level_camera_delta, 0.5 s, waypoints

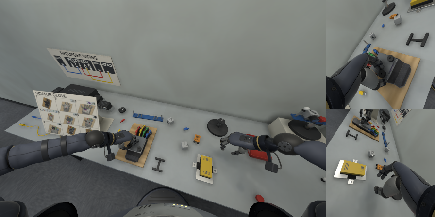R 329 545 211, 0 100 0, -77 1 64, 30, tips 15 24 125, 24 70 125, 7 70 125, -10 40 66, -21 39 60. L -198 619 266, 0 100 -1, -76 0 -65, 30, tips 15 -24 124, 24 -70 125, 6 -70 126, -10 -40 66, -22 -39 59. Base. Head 0 48. Camera 688, 0 74 67, 100 0 0

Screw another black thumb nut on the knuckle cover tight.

R500500501500500500501t500500500i500499500m500500500r500500500l500501499 L500500502501402500500t500500500i500500500m500499500r500500500l500500500 B500500500
